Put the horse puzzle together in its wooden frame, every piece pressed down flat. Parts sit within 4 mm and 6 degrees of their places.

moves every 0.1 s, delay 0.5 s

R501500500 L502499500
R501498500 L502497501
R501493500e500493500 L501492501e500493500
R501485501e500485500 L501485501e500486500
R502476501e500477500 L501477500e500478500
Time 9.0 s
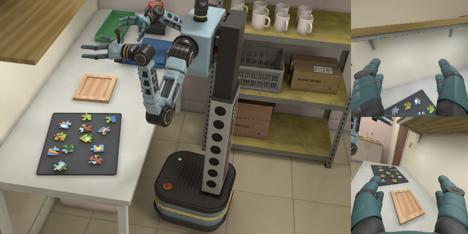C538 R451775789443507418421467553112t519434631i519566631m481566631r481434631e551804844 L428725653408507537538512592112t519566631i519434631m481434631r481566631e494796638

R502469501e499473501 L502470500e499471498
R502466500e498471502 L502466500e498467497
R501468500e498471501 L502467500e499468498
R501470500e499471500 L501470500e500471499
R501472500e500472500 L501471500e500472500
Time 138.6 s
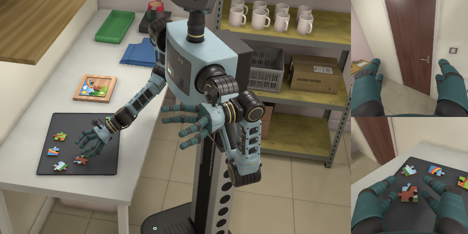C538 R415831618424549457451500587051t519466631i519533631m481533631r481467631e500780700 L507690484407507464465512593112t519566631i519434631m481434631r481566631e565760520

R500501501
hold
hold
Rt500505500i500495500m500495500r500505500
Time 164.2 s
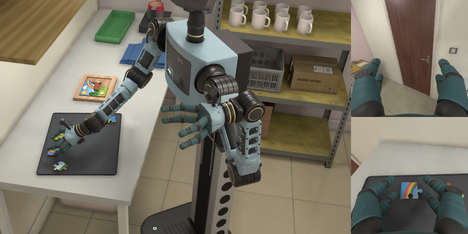C538 R383834627419559497497500600051t519466631i519533631m481533631r481466631e470779687 L507690484407507464465512593112t519566631i519434631m481434631r481566631e565760520

hold
Rr500498500
hold
Rr500497501
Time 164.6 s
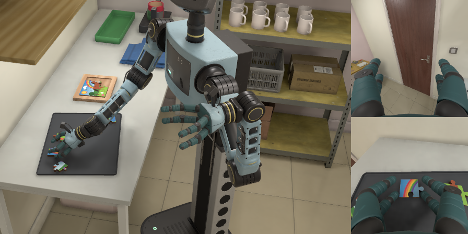C538 R383838627419559497496499600051t519466631i519533630m481533631r481467631e471780686 L507690484407507464465512593112t519566631i519434631m481434631r481566631e565760520

Rt500505500i500495500m500495501r500504501
Rm500495500r500505500
Rt500505500i500495500m500495500r500505500
Rt500505500i500495500m500495500r500505500
Rt500504500i500495500m500495500r500505500
Rt500501500i500498500m500498500r500502500
Rt500504498i500493498m500492498r500509498
R500501502t500509497i500486496m500485496r500516496
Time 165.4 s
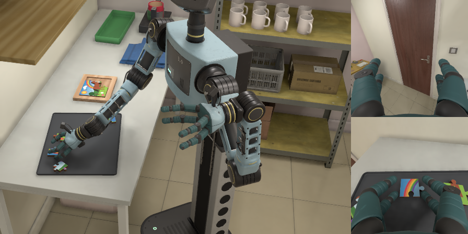C538 R383838626419559497496500600047t519469631i519532631m481531631r481468631e471780685 L507690484407507464465512593112t519566631i519434631m481434631r481566631e565760520

R500498502t500511496i500482494m500481494r500521494
R500493502t500508498i500487496m500482495r500519495
R500487504500501500500t500494502i500509502m500498500r500504500
R501481508500503500500i500514504
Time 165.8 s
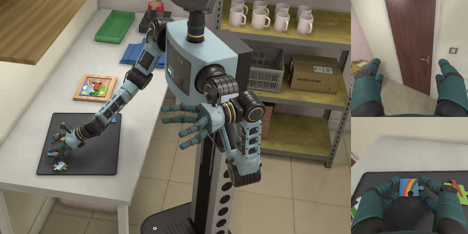C538 R383838626419559497496500600038t519473631i519527631m481528631r481470631e471780685 L507690484407507464465512593112t519566631i519434631m481434631r481566631e565760520

R502478516500505500500i500513504r500505500
R504478527500509500500t500497501r500506500e504498518
R505481540500513500500m500496500r500507500e507497522
R507484553500518501500m500495499e510497524
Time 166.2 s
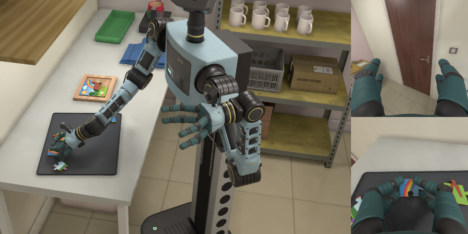C538 R383838627419559497496500600012t519484628i519512627m481527631r481472631e471780686 L506690484407507464465512593112t519566631i519434631m481434631r481566631e565760520

R508487563500522501500m500494499r500507499
R509490568500524501500m500493499r500507498
R510493570500524500500m500492499r500508498
R510496571500525500500
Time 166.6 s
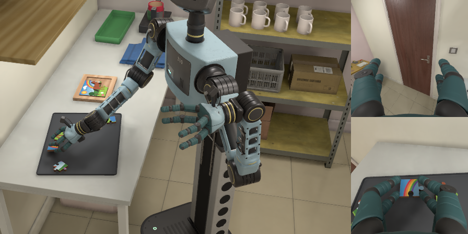C538 R383832631419559501501500600033t519475631i519524631m481528631r481471632e471779690 L507690484407507464465512593112t519566631i519434631m481434631r481566631e565760520

R510498571500525500500m500491499r500508498
R509499571501525500500m500490498r500509498e517500509
R510500571501525500500e517501505
R510500571501525500500m500489498e520504498
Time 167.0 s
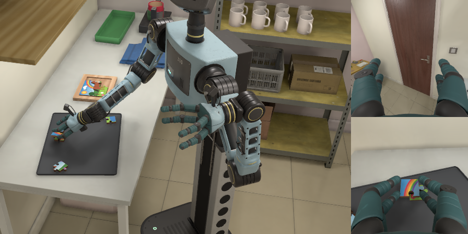C538 R385827649421559518522500598034t519475631i519525631m481529632r481472632e475778698 L506690485407507464465512593112t519566631i519434631m481434631r481566631e565760519

R510500571501525500500m500488498r500510498e518504496
R510500571501525500500m500488497e516506491
R511501571501524500500m500487497r500510497e511506491
R511501571501524500500r500511497e508507487
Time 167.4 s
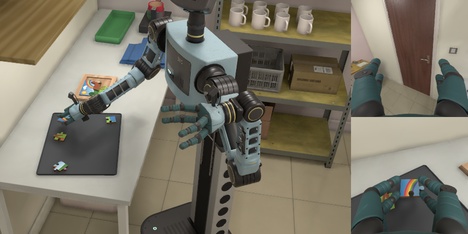C538 R387826672429559537547501588034t519475631i519525631m481529632r481473632e480777704 L506690485407507464465512593112t519566631i519434631m481434631r481566631e565760519

R511501571500524500500m500487497e503505488
R511501570500525500500m500486497r500512497e497506485
R511501570500525500500m500486496e490503490
R511501570501525500500r500513497e485502489
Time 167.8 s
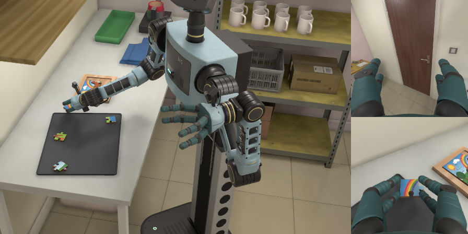C538 R389826695441559555569500573034t519475631i519525631m481528632r481473632e485778703 L506690485407507464465512593112t519566631i519434631m481434631r481566631e565760520

R511501570501525500500m500485496e479500492
R511503569501524500500r500514496e473496497
R511505569500524500500m500485496e468492502
R511507570500524500500m500484496r500515496e461488502
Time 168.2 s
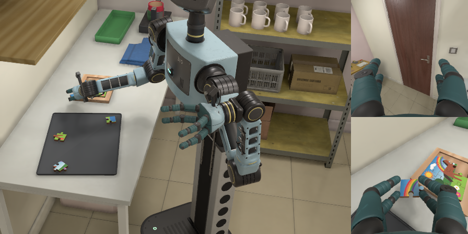C538 R391826718458559569585500552034t519475631i519525631m481528632r481472631e487780700 L506690485407507464465512593112t519566631i519434631m481434631r481566631e565760519

R510509565500523500500e457484504
R509510556500520500500r500516496
R507510542500515500500m500483495
R505510529500510500500
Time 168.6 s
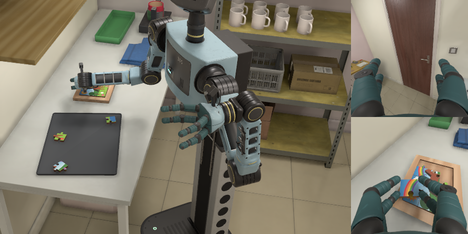C538 R394826741478559578596500527034t519475631i519525631m481527631r481472631e481780697 L506690485407507464465512593112t519566631i519434631m481434631r481566631e565760519

R503508518500506500500r500517496
Rm500482495
Rr500518495
R501500501
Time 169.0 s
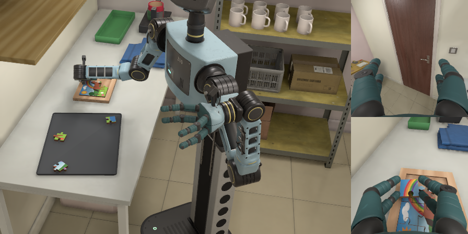C538 R397829762499559581600500502034t519475631i519525631m481527631r481472631e469776698 L506690485407507464465512593112t519566631i519434631m481434631r481566631e565760519

Rr500519495
Rm500481495
Rr500520495
hold
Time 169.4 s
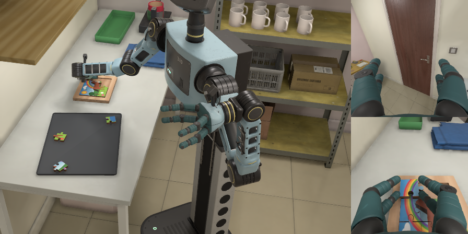C538 R398832770506559581600500493034t519475631i519525631m481527631r481472631e460770700 L506690485407507464465512593112t519566631i519434631m481434631r481566631e565760519

R502499499m500480494
Rr500521494
hold
R501499499m500479494
Rr500522494
hold
Rm500478493
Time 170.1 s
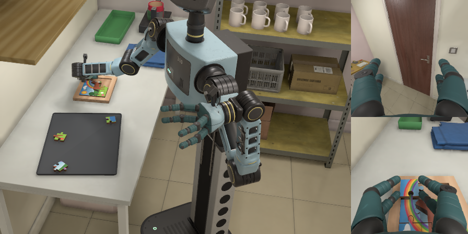C538 R398832770506559581600500492034t519475631i519525631m481527631r481472631e460770700 L506690485407507464465512593112t519566631i519434631m481434631r481566631e565760519

Rr500523493
hold
Rm500477493
Rr500524493
hold
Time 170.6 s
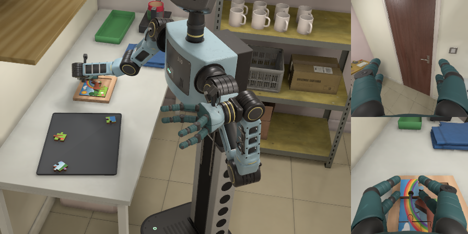C538 R398831770506559581600500492034t519475631i519525631m481527631r481473631e461771700 L506690485407507464465512593112t519566631i519434631m481434631r481566631e565760519

R500500502496501501500m500476492r500524492
R500500503491502501500
R501500504490502501500r500525492
R501501502m500475492e495498498
R501503501
R501504500r500526491
R501504500m500474491
R501504500
R501504500
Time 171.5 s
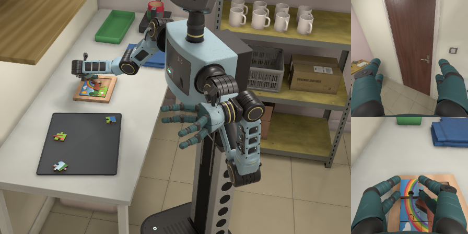C538 R398832770507564576600500491034t519475631i519525631m481527631r481473631e460770701 L506690485407507464465512593112t519566631i519434631m481434631r481566631e565760519

R501504500m500473491r500527491
R501503500
Rr500527490
Rm500472490
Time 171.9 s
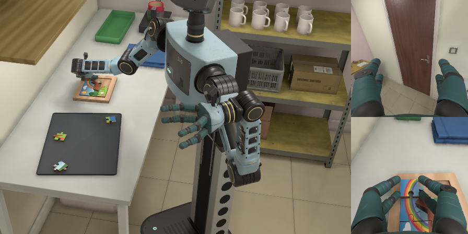C538 R398833770508566575600499491034t519475631i519525631m481527631r481473631e459769700 L506690485407507464465512593112t519566631i519434631m481434631r481566631e565760520

Rr500528490
hold
hold
R501500501499500500500t500490500i500510500m500481493r500519493
